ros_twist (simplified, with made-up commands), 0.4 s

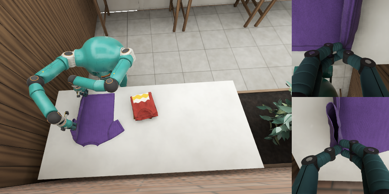R 619 -180 939, 1 -6 -100, -1 100 -6, 0, tips 0 -6 142, 12 6 145, -12 8 145. L 311 -171 858, 0 -9 -100, 0 -100 9, 0, tips 0 1 143, 12 -4 145, -12 -2 145. Base. Camera 895 377 1963, -43 -2 -90, 4 100 -4

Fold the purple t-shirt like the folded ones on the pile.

right_twist: {linear: {x: 0.000, y: 0.012, z: -0.003}, angular: {x: -0.01, y: -0.01, z: 0.00}}
right_gripper: {position: 0.000}
right_thumb: {thumb_x: 0.000, thumb_y: 0.000, thumb_z: 0.000}
right_index: {index_x: 0.000, index_y: 0.000, index_z: 0.000}
right_middle: {middle_x: 0.000, middle_y: 0.000, middle_z: 0.000}
left_twist: {linear: {x: 0.000, y: 0.005, z: 0.000}, angular: {x: -0.02, y: 0.00, z: 0.00}}
left_gripper: {position: 0.000}
left_thumb: {thumb_x: 0.000, thumb_y: 0.000, thumb_z: 0.000}
left_index: {index_x: 0.000, index_y: 0.000, index_z: 0.000}
left_middle: {middle_x: 0.000, middle_y: 0.000, middle_z: 0.000}
cmd_vel: {linear: {x: 0.000, y: 0.000}, angular: {z: 0.000}}
